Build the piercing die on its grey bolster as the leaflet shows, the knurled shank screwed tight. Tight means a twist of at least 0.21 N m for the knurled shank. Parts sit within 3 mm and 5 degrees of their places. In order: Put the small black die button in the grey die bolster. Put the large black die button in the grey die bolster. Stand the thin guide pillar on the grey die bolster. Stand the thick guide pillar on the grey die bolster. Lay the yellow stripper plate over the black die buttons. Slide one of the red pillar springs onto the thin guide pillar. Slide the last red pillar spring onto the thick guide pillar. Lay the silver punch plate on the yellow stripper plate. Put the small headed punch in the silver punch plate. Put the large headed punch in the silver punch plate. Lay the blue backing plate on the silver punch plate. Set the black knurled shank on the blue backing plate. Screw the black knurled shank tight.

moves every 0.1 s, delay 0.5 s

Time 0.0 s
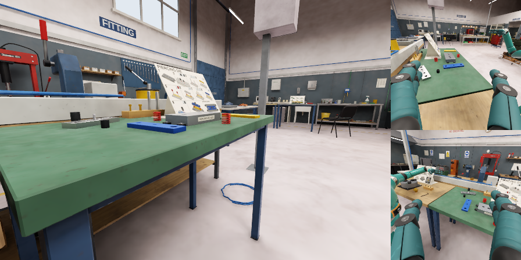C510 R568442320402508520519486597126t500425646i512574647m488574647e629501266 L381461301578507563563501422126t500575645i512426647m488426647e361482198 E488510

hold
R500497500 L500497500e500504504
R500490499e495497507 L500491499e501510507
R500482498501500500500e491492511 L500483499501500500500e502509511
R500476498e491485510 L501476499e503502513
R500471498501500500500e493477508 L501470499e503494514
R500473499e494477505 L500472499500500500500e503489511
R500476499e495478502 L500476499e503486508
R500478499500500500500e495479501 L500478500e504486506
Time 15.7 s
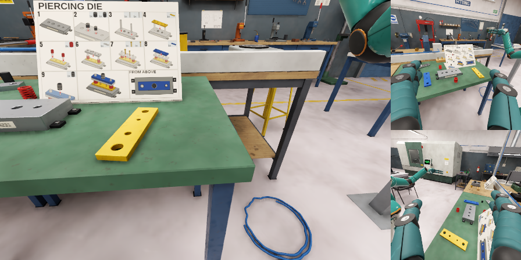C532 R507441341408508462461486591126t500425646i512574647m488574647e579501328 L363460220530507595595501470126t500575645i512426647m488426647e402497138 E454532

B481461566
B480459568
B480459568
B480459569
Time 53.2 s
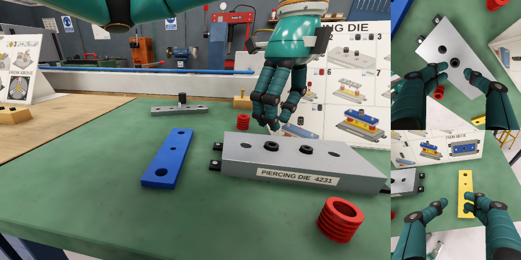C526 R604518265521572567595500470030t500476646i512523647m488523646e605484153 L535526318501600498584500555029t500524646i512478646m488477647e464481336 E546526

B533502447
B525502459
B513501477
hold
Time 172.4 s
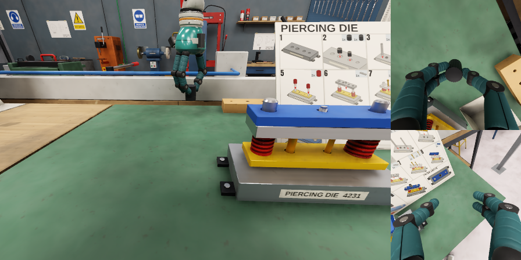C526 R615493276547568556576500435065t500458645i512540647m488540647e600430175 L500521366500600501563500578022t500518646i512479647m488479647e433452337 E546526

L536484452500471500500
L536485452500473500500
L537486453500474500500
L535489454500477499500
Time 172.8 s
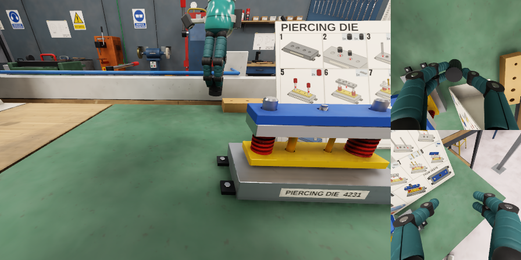C526 R615493276547568556576500435065t500458645i512540647m488540647e600430174 L516513345500600501524499597022t500518646i512479647m488479647e444448337 E546526

L532493457500480499500
L525498467500485499500e531493489
L517503478499490500500
L509505488499494500500
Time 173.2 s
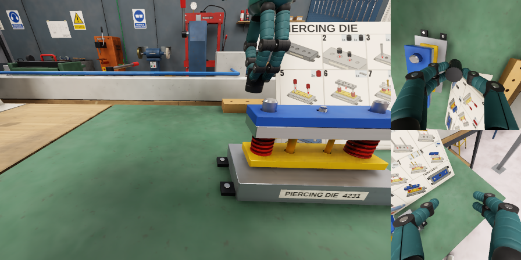C526 R615493276547568556576500435065t500458645i512540647m488540647e600430175 L531507325499600501483499599022t500518646i512479647m488479647e460445334 E546526

L504505495500497499500
hold
hold
hold
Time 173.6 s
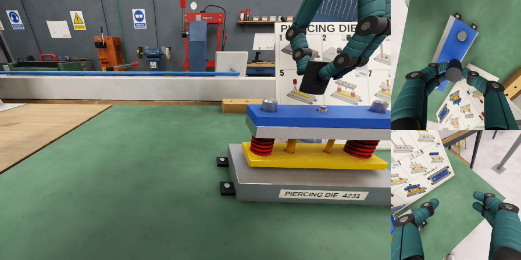C526 R615493276547568556576500435065t500458645i512540647m488540647e600430175 L544505308499600500457499590022t500518646i512479647m488479647e474442330 E546526

hold
L499501501
L498502501
L498503501t500485494i500512496m500514495
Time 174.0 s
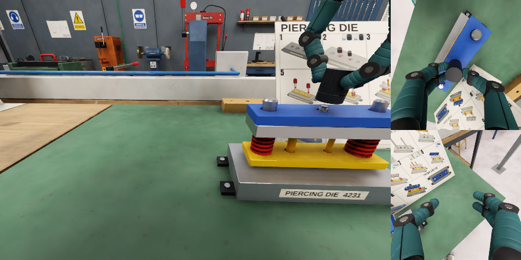C526 R615493276547568556576500435065t500458645i512540647m488540647e600430174 L545506306500600500454500589022t500518646i512479647m488479647e475443330 E546526

L499504501
L500504501
L500503501
L500502500
L500502500500499500500
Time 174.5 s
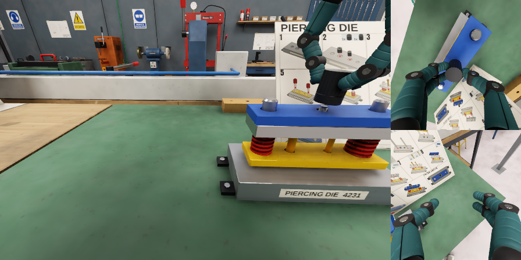C526 R615493276547568556576500435065t500458645i512540647m488540647e600430174 L545507306500600500454500589022t500518646i512479647m488479647e474443330 E546526

L500499500500500500500
hold
hold
hold
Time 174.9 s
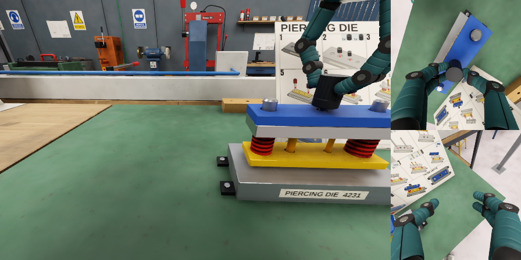C526 R615493276547568556576500435065t500458645i512540647m488540647e600430175 L545508307500600500454500589022t500519646i512480646m488479647e474444330 E546526

hold
hold
L500500500500510500500
L500500500500524500500
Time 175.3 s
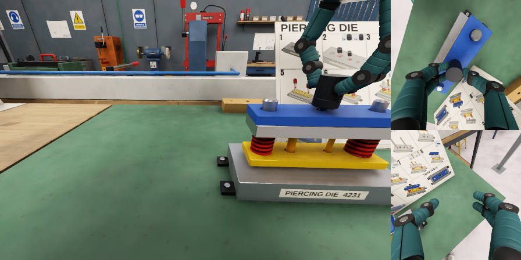C526 R615493276547568556576500435065t500458645i512540647m488540647e600430175 L545508307501600500454500589022t500519646i512480646m488479647e474444330 E546526

L501499501500538501500
L501500500500549501500
L501500500500554500500
L500500500500555500500
L500500500500556500500
L500500499500556500500
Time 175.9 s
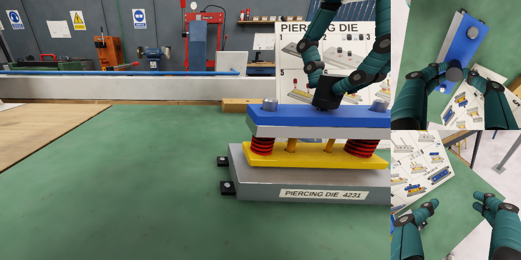C526 R615493276547568556576500435065t500458645i512540647m488540647e600430175 L545508307501600500477500597022t500519646i512480646m488479647e474445331 E546526

L500500499500556500500e501503500
L499500499500556500500
L499500499500556500500
L499500500500555501500
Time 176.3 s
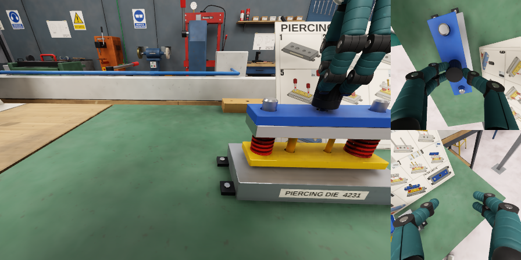C526 R615493276547568556576500435065t500458645i512540647m488540647e600430175 L545508307500600500553500585022t500519646i512480646m488479647e475449332 E546526

L499500500500555500500
L498500500500556500500
L498500500500556500500
L498500500500556500500e500502501
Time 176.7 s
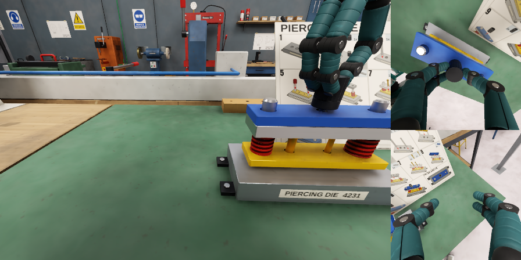C526 R615493276547568556576500435065t500458645i512540647m488540647e600430175 L545509306501600499598499519022t500519646i512480646m488480647e475451332 E546526

L498500500500556500500
L498500501500556500500
L498500501500555500500
L498500501500555500500
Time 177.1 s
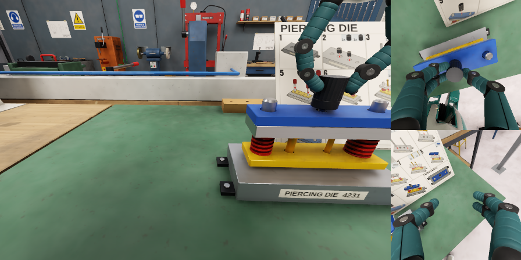C526 R615493276547568556576500435065t500458645i512540647m488540647e600430175 L545509306500600499581499441022t500520646i512480646m488480647e475454332 E546526

L498500501500556500500
L498500501500555500500e499501500
L499500501500555500500
L499500502500555500500
